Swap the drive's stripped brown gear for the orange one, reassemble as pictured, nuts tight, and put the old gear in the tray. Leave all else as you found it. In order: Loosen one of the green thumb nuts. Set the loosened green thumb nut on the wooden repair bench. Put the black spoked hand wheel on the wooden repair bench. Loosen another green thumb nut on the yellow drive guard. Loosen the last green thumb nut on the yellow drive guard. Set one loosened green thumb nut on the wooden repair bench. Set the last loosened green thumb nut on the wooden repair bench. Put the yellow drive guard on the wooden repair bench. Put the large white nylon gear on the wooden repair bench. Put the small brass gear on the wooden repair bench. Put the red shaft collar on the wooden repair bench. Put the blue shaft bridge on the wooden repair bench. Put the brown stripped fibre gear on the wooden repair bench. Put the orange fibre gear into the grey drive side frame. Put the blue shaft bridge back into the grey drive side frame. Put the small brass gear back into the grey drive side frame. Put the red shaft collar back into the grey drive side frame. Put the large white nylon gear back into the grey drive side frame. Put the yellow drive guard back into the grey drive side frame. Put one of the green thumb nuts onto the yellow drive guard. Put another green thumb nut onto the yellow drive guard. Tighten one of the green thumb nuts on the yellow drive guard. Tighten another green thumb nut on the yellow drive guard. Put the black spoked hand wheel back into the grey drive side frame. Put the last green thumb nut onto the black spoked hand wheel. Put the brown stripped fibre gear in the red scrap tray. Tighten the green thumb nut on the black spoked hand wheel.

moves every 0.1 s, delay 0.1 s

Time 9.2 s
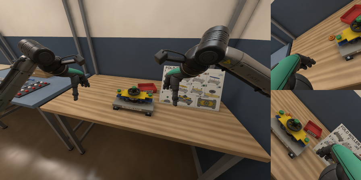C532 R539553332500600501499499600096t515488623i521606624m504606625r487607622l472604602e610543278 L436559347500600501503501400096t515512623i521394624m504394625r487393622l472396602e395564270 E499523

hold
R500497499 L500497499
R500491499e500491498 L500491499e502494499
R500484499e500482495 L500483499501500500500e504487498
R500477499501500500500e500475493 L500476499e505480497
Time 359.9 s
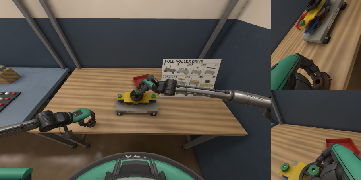C548 R505607347435576498495499600011t515529624i515566625m506545563r490543556l478542550e610553282 L432636307500600501442501418020t515472624i524437625m506437626r491459557l479459552e374539236 E500547

Rt501512497i502487497
Rt500504499i500496499
Rt500499500i500501500 Lr500498499l500500499
Ri500501500
Rt500498500i500501500
Rt500497500i500502500
Rt500493500i500505500m500499502r500499502l500499501
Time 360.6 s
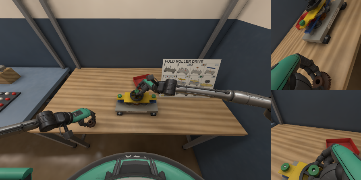C548 R505607346435576497495499600014t515528624i515569625m506545563r490543556l478542550e610553282 L433636307500600500442500418020t515472624i524437625m506437626r490457556l478459551e374539236 E500547

Rt500489500i500510500m500499505r500497503l501497503
Ri500507500m500498507r500498506l500499504
Rm500499507r500499504l500499503
Rt501498500m500500506r500500503l500500506
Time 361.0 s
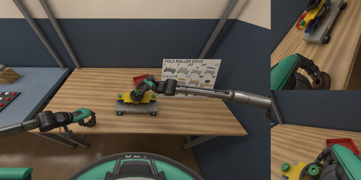C548 R505607346435576497495499600027t514518624i515577625m506544567r490540559l478539553e610553282 L433636307500600500442500418020t515472624i524437625m506437626r490457556l478459551e374539236 E500547

Rr500501504
R500499500500499499500m500500503
R500495500502494497500r500501503
R499492501504489494500m500500501r500500502
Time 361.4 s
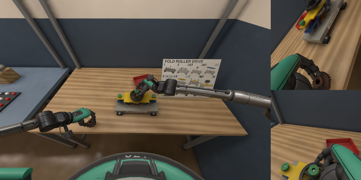C548 R505607346435576497495499600029t515516624i515577625m506543573r490541564l478539559e610553282 L433636307500600500442500418020t515472624i524437625m506437626r490457556l478459551e374539236 E500547

R499491501506484491500
R499493501508481488500r500499501 Lt500487496m500507498
R499494501509479487500
R498494501508478487500
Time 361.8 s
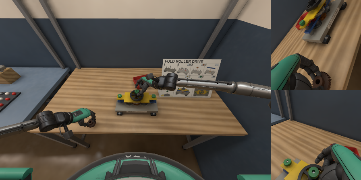C548 R505605347446584492474493596029t515516624i515577625m506543574r490541566l478539559e609545286 L433636307500600500442500418020t515472624i524437625m506437626r490457556l478459551e374539236 E500547

R498493501508478487500
R498493500509478487500
R498494499509478487500
R498494500508478487500e487485510
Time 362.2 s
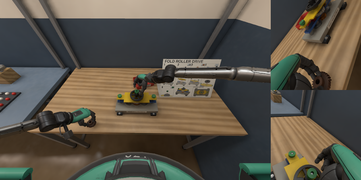C548 R505602346466594489444489582029t515516624i515577625m506543574r490540566l478539559e604534291 L433636307500600500442500418020t515472624i524437625m506437626r490457556l478459551e374539236 E500547

R497495500508478487500e486488510
R497495499509478487500
R497494499509478487500
R498495499508480488500
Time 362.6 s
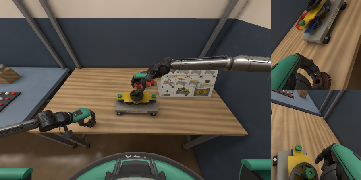C548 R505601346488599494419494559029t515516624i515577625m506543574r490540566l478539559e599529295 L433636307500600500442501418020t515472624i524437625m506437626r490457556l478459551e374539236 E500547

R498497499505487492500
hold
hold
hold
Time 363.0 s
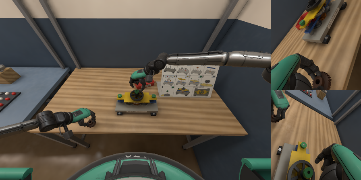C548 R505599346500600500409500542029t515516624i515577625m506543574r490540566l478539559e596528297 L433636307500600500442500418020t515472624i524437625m506437626r490457556l478459551e374539236 E500547

Rt500499500i501501500
Rt500493501i502508501m499501511
Rt500483501i505519501m498514534
Rt500476500i505524500m499544548
Rt500478498i506520498m501558539
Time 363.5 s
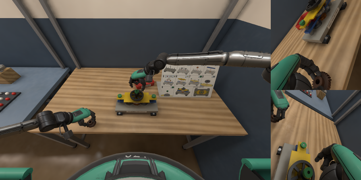C548 R505599346500600500409500542041t515509625i517586627m506544587r490540566l478539559e596528297 L433636307500600500442500418020t515472624i524437625m506437626r490457556l478459551e374539236 E500547

Ri505511498m502549518
Rm501527502
hold
hold
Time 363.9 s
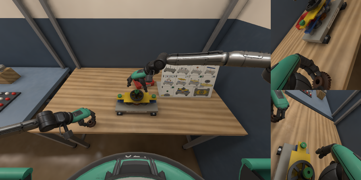C548 R505599346500600500409500542096t515488623i523606624m506603626r490540566l478539559e596528297 L433636307500600500442500418020t515472624i524437625m506437626r490457556l478459551e374539236 E500547

R500503500t500510502i500495501m500495500
R500507500t500516502i500489501m500488500
R499509500t500516501i500489500
R499508500t500511500i500493499m500489500
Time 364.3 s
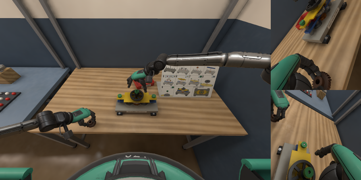C548 R505601346500600500409500542089t515496625i523599626m506601626r490540566l478539559e596529297 L433636307500600500442501418020t515472624i524437625m506437626r490457556l478459551e374539236 E500547

R499507500t500509500i500493499m500488500
R500506500t500512500i500489500m500488500
R500506500t500513500i500488500m500488500
R500505500i500488500m500488500
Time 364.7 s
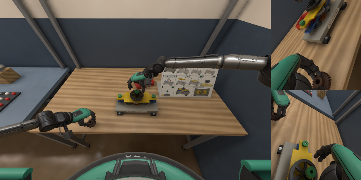C548 R504604347500600500409500542061t515510625i523587625m506586626r490540566l478539559e595530297 L433636307500600500442500418020t515472624i524437625m506437626r490457556l478459551e374539236 E500547

R500505500t500498500i500499500m500499500
R500504500t500503499i500497500m500497499r500500499l501500500
R500503500t500500499i500498500m500497500r499500500
R500503500t500504500i500495500r500500501
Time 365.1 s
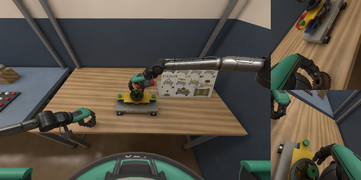C548 R504606347500600500409500542048t515516625i523579625m506579625r490540566l478539559e595531298 L433636307500600500442500418020t515472624i524437625m506437626r490457556l478459551e374539236 E500547

Rt500502500i500495500m500496500r500500501
Rt500506499r500500499
Rt500501500r500500499
Rt500504500i500498500m500497500
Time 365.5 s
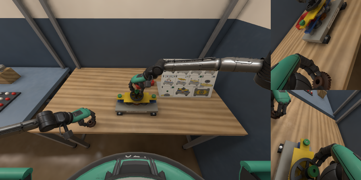C548 R504607347500600500409500542038t515521624i523573625m506573625r490540566l479539559e595532298 L433636307500600500442500418020t515472624i524437625m506437626r490457556l478459551e374539236 E500547

Rt500500501i500497500
Rt500503500i500495500m500495500r500500501
Rt500504500i500495500m500495500
Ri500495500m500495500
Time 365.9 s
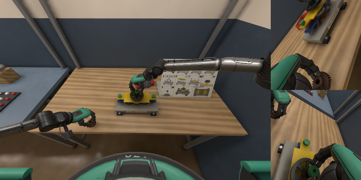C548 R504607347500600500409500542031t515524624i523569625m506569625r490540566l479539559e595532298 L433636307500600500442500418020t515472624i524437625m506437626r490457556l478459551e374539236 E500547

Rt500504500i500495500m500495500
Rt499499500i500495500m501495500
Ri500495500m501495500
Rt500503499i500498499m500499499
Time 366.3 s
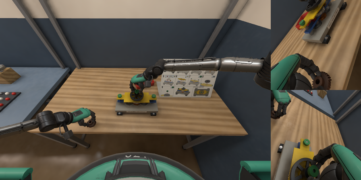C548 R504607347500600500409500542024t515525624i524565626m506564626r490540566l479539559e595532298 L433636307500600500442500418020t515472624i524437625m506437626r490457556l478459551e374539236 E500547

R500500499t501511498i499496498m500496498r500500498l500500499
Rt501517496i499493498m499494497r500500497l500500497
Rt501518496i499492498m500493497
R500500499i499491498m500492497r500500497
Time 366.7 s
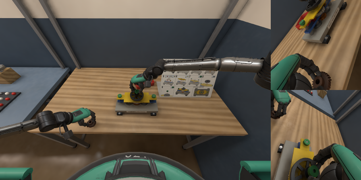C548 R504607347500600500409500542021t515528624i524564625m506563625r490540564l479539557e595532298 L433636307500600500442500418020t515472624i524437625m506437626r490457556l478459551e374539236 E500547

R500501500i499490497m500491497r500500497l501501498e498496501 Lt501487497i498507498m500508497
R500501500500504500500l501501498e498495501
R500501499500509500500t501516495r500500497l501501498e498495501
R500501499500519500500t501517495r500500497l500500498e501496499
